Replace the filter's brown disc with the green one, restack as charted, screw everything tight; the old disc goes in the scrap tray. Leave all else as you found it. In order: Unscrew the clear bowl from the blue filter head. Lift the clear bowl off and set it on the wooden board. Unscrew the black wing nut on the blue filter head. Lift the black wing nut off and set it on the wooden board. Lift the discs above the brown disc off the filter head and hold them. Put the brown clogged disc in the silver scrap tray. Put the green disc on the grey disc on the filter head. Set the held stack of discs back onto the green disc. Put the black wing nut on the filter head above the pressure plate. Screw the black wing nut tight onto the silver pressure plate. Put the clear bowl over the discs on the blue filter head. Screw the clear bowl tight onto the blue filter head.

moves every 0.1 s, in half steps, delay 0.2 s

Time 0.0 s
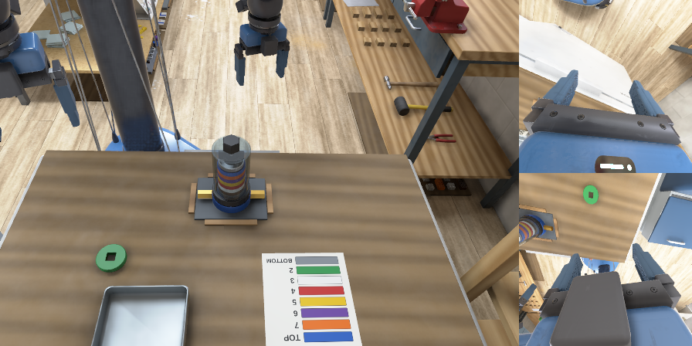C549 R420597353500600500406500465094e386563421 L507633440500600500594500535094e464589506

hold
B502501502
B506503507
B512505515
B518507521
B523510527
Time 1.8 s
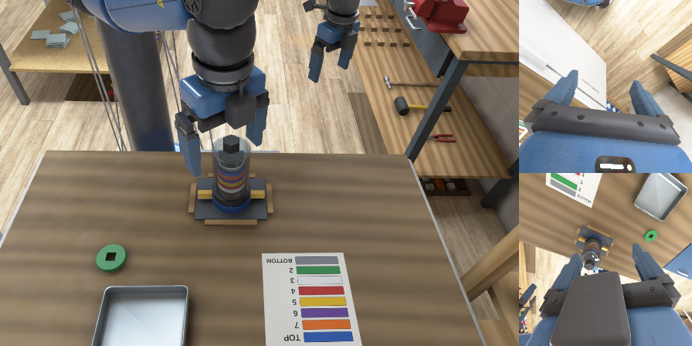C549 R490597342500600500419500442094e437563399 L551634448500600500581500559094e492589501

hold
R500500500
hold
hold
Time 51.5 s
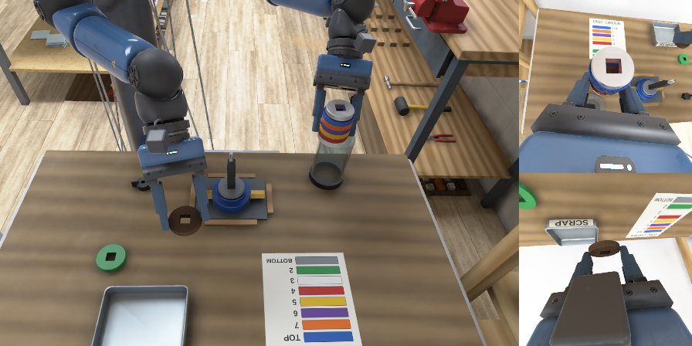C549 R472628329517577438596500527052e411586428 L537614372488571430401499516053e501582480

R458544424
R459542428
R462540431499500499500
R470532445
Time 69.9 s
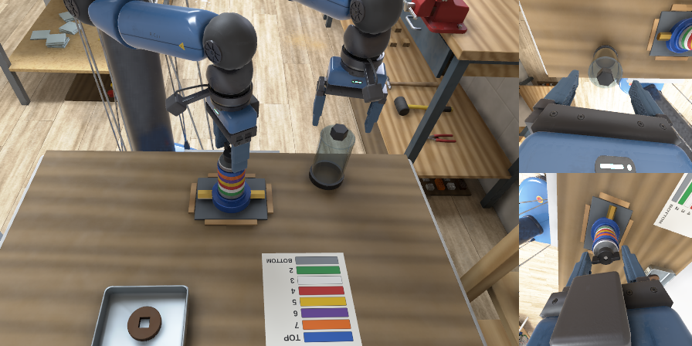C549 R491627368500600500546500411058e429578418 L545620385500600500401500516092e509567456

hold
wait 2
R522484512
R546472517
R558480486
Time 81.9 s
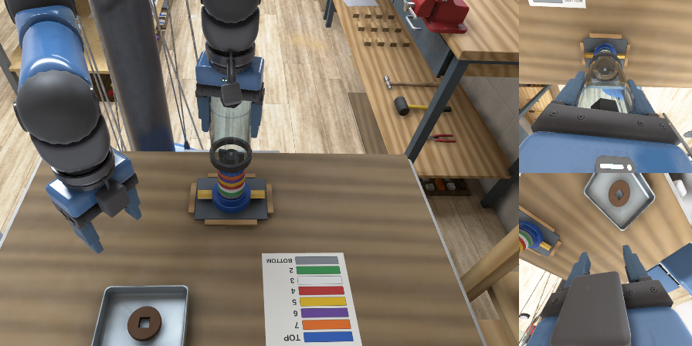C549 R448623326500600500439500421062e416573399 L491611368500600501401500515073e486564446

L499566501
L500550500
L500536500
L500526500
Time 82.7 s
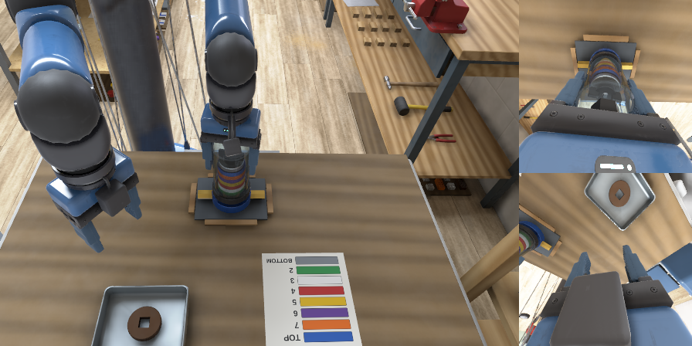C549 R448622326500600500439500421062e416573399 L491634368500600500401500514073e486564447

L500504500500546500500
L500504500500592500500
L500504500500608500500
L499504499500610500500
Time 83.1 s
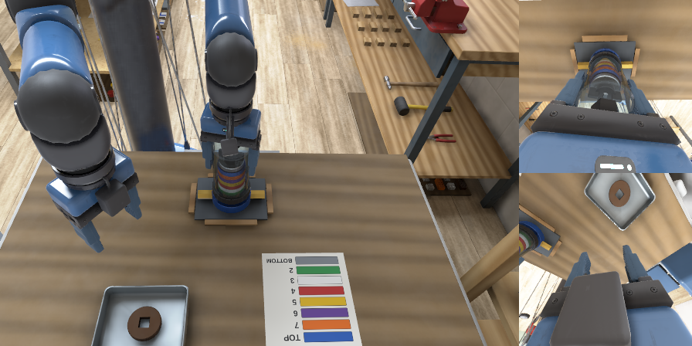C549 R448622326500600500439500421062e416573399 L491634368500600500404500528073e486564447

L499504499500610500500
L500504497500610500500
L500504497500608500500
L500504497500608500500
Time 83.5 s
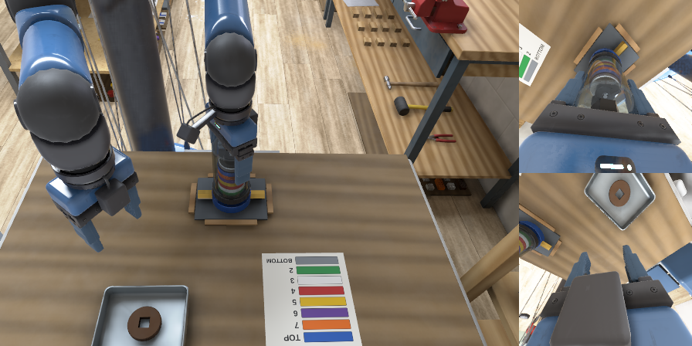C549 R448622326500600500439500421062e416573399 L491634368500600500456500590073e486564447

L500504497500610500500
L500504497500610500500
L500504497500610500500
L499504496500610500500
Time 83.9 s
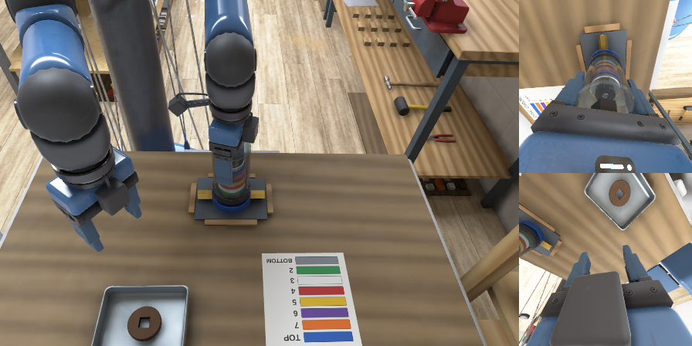C549 R448622326500600499439500421062e416573399 L491634368500600500536500593072e486564447

L499504496500610500500
L499504496500610500500
L499504496500610500500
L499506496500610500500
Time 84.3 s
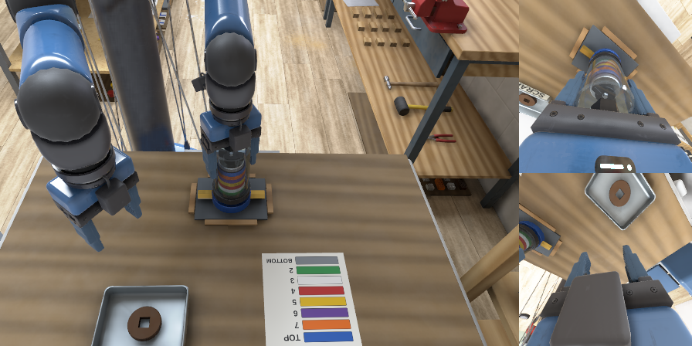C549 R448622326500600499439500421062e416573399 L491634369500600500593500536072e486564447

L499506496500610500500
L497506494500610500500
L496506496500610500500
L496506496500610500500
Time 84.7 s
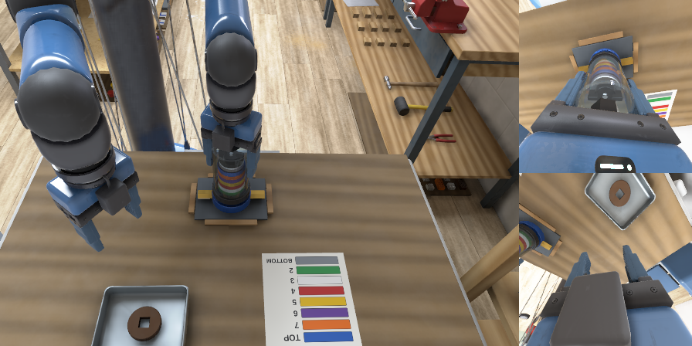C549 R448622326500600499439500421062e416573399 L491634369500600500589500455072e486564447

L496506496500610500500
L497506497500610500500
L496506498500610500500
L496506498500608500500
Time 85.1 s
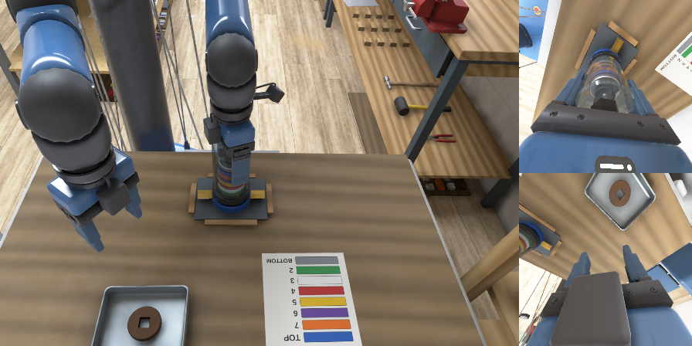C549 R448622326500600500439500421062e416573399 L491634368500600500526500404072e486564447

L496506498500610500500
L496506498500610500500
L496506498500610500500
L497506500500604500510
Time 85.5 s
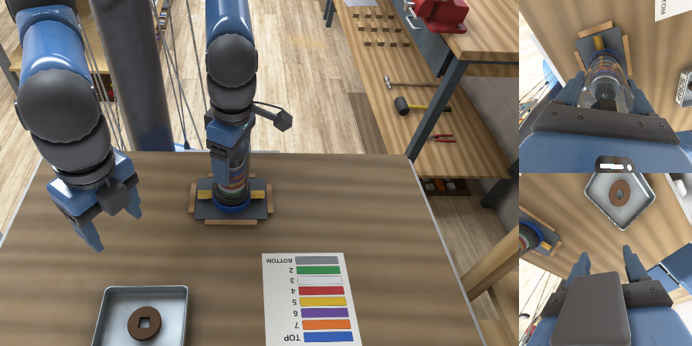C549 R448622326500600500439500421062e416573399 L491634368500600500446500416072e486564447

L497506500500570500500
L497506500500532500500
hold
hold
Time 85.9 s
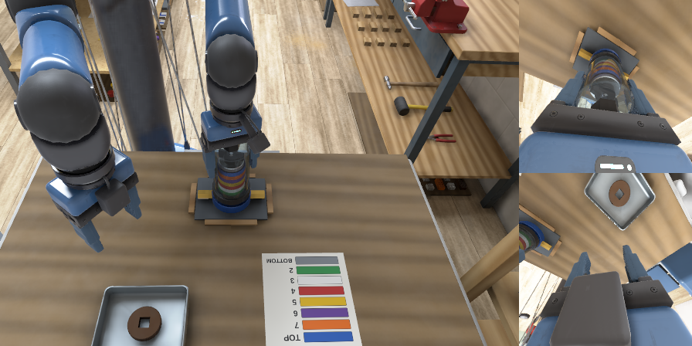C549 R448622326500600500439500421062e416573399 L491635368500600500404500470079e486564447

hold
hold
hold
hold
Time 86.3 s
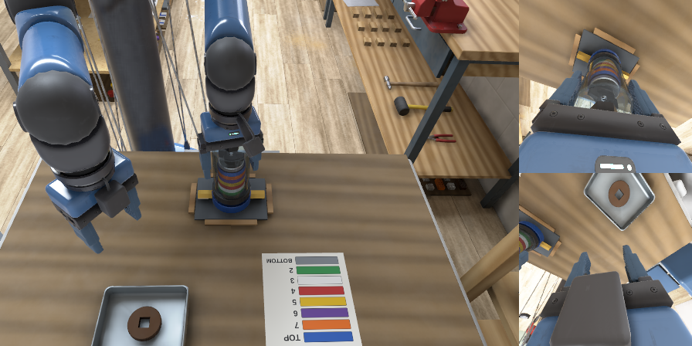C549 R448623326500600500439500421062e416573399 L491635368500600500403500475082e486564447

hold
L500500500500456500500
L500498500500408500500
L500498500500392500500
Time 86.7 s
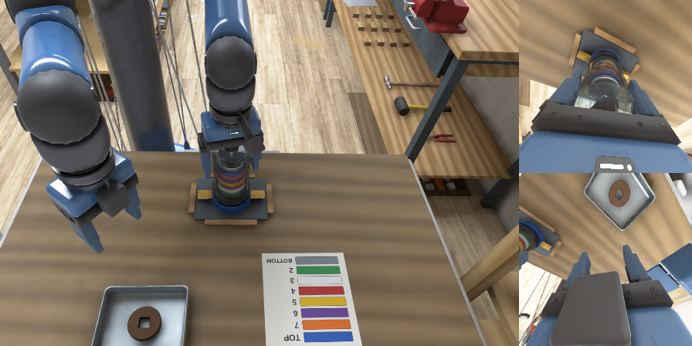C549 R448623326500600500439500421062e416573399 L491635368500600500405500470082e486564447

L499498501500392500500
L500500503500392500500
L501500501500392500500
L500500500500392500500
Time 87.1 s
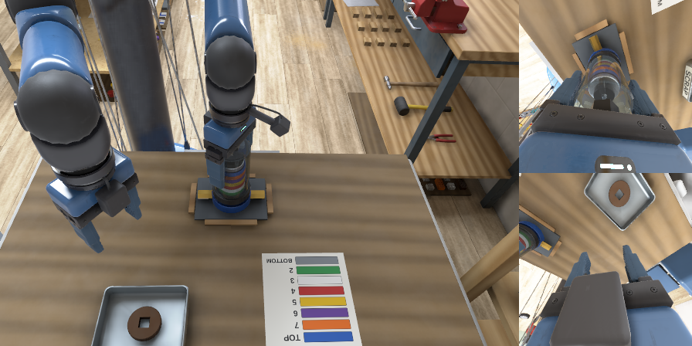C549 R448622326500600500439500421062e416573399 L491635368500600500457500410082e486564447

L500498500500392500500
L500498500500392500500
L499498501500392500500
L499500501500392500500
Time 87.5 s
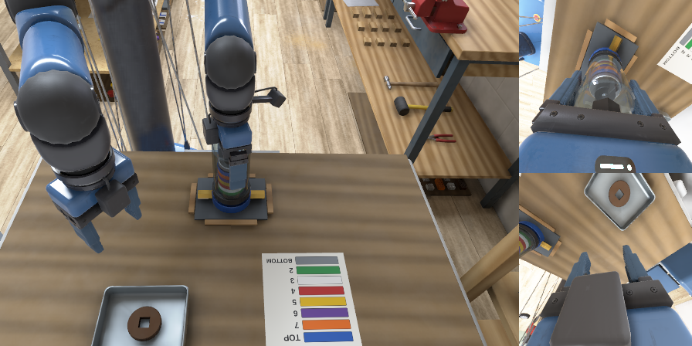C549 R448623326500600500439500421062e416573399 L491635368500600500537500407082e486564447

L500500500501392501500
L500498500501392501500
L500498500500392500500
L500500500500392500500
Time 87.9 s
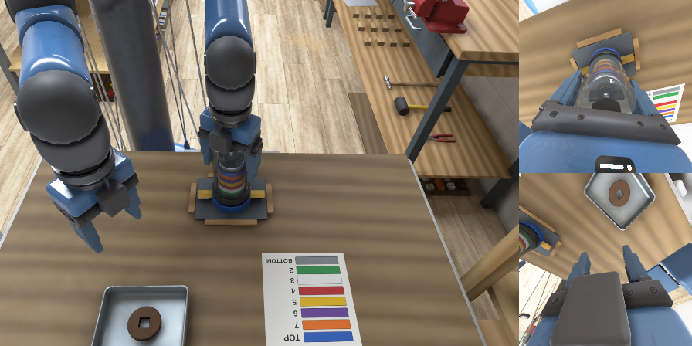C549 R448622326500600500439500421062e416573399 L491635368500600500594500465082e486564447

L499500501500392500500
L500498503500392500500
L500498503500392500500
L500500500500390500500
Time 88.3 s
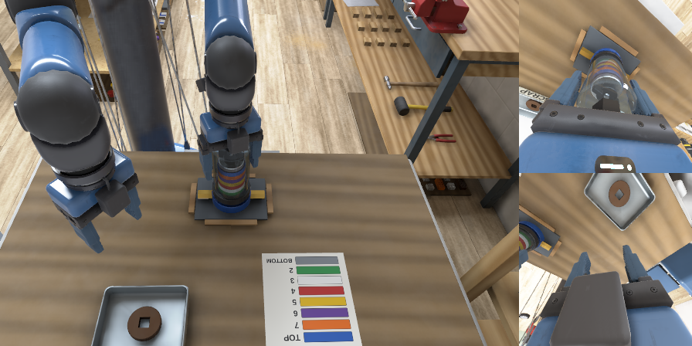C549 R448623326500600500439500421062e416573399 L491635368500600500589500546082e486564447

L500500500500390500500
L500498500500392500500
L500498500500392500500
L500498500500392500500
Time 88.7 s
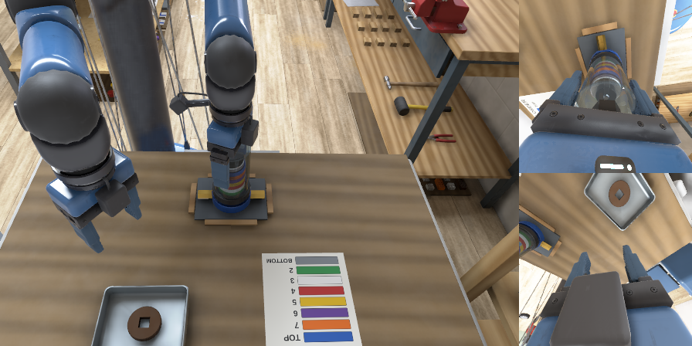C549 R448623326500600500439500421062e416573399 L491635368500600500525500597082e486564447

L499498501500392500500
L499500501500392500500
L500500500500392500500
L500498500500392500500
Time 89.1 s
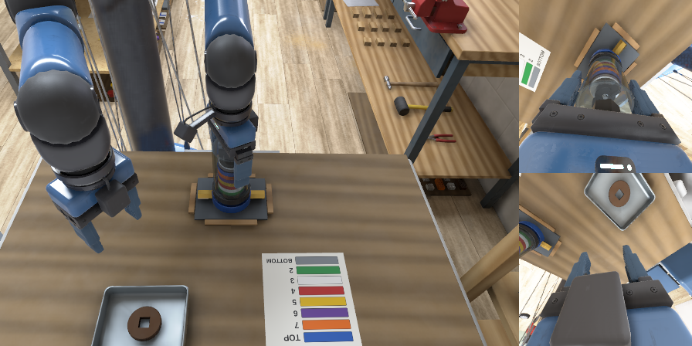C549 R448623326500600500439500421062e416573399 L491635368500600500445500584082e486564447

L500498500500398500480
L500500500500432500500
L500500500500470500500
L500500503500490500500
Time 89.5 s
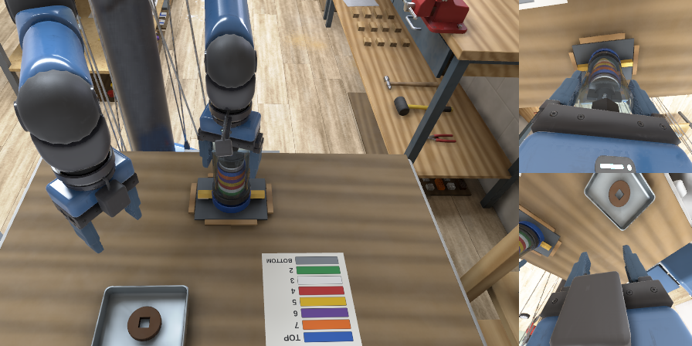C549 R448623326500600500439500421062e416573399 L491635368500600500402500522082e486564447

hold
L499498501
hold
hold
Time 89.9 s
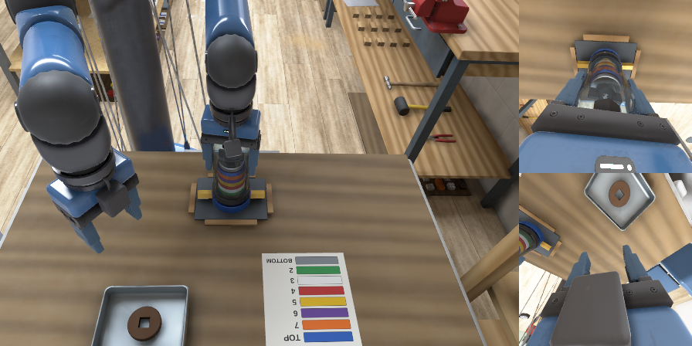C549 R448623326500600500439500421062e416573399 L491635368500600500401500514072e486565447

hold
L499500501500546500500
L499500501500594500500
L499500501500608500500
L499500501500608500500
L499500501500608500500
